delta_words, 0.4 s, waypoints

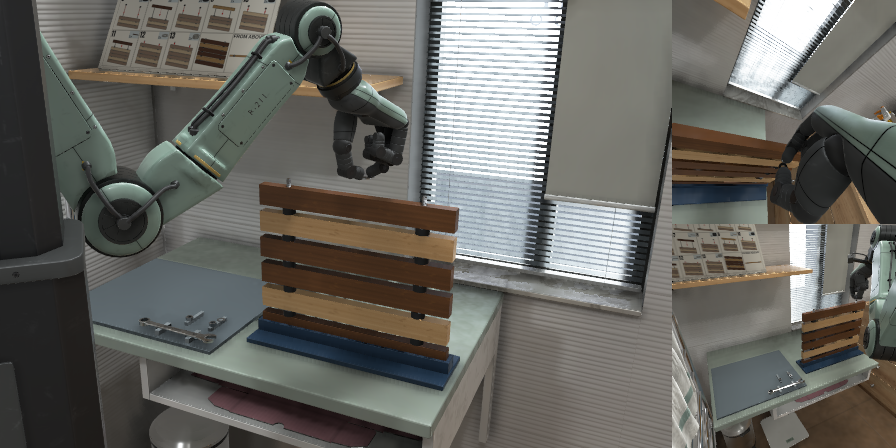R 50 256 993, 0 100 1, 80 0 60, 1, tips 22 41 129, 24 70 131, 8 54 77, -14 51 69. Base. Camera 1342, 0 31 95, 100 -1 0

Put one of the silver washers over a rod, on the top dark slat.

R right 89 down 16 away 4 cw 3 close 1t500503498i501496497m500500500r500500501 B500500500
